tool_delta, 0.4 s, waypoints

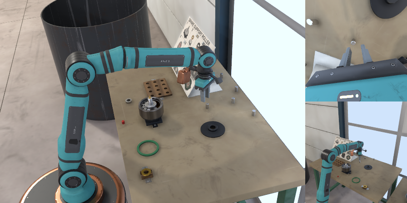R 159 992 1371, -1 100 0, -60 0 -80, 30. Base. Camera 1063, -6 59 81, 100 10 0

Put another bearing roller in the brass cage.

R507490516501500495500 B500500500
